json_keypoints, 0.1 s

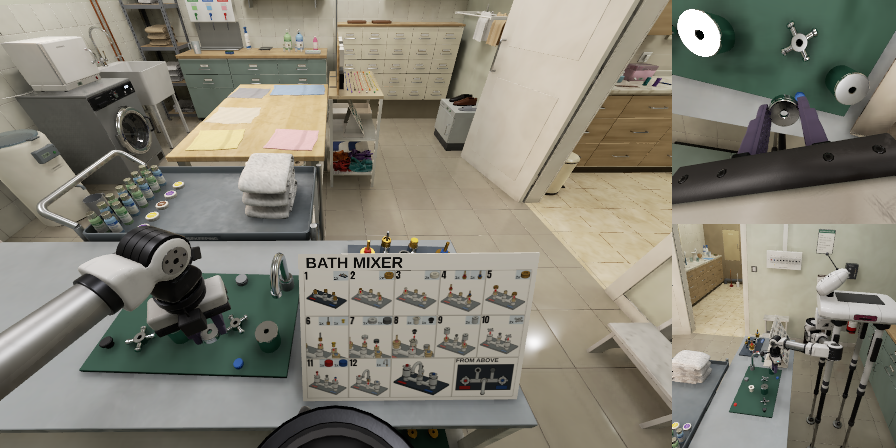R 492 241 978, 1 0 -100, 45 -89 0, 32. Base. Camera 254 0 1462, 75 0 -66, 0 -100 0
{"arm": {"points": [491.0, 240.9, 1098.0, 479.8, 264.3, 977.9, 503.4, 217.4, 978.1]}, "base": [0.0, 0.0, 0.000]}

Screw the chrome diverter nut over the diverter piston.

{"arm": {"points": [511.1, 221.0, 1155.3, 500.3, 241.4, 1035.3, 523.1, 200.8, 1035.3]}, "base": [0.1, 0.0, 0.000]}
